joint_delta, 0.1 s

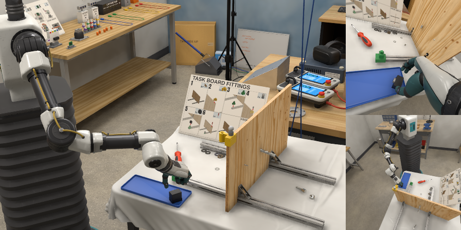R joints 1 47 79 72 -51 -18, 424 -472 834, -2 26 -96, 100 7 0, 49, tips 15 15 125, 23 79 126, 6 79 126, -10 40 66, -21 39 60. Torso joints 438. Base. Camera -103 -1890 1853, 32 84 -44, 93 -37 -3

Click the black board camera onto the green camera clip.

R508492488498499490500t500500500i500500500m500500500r500500500l501499499 B500500500
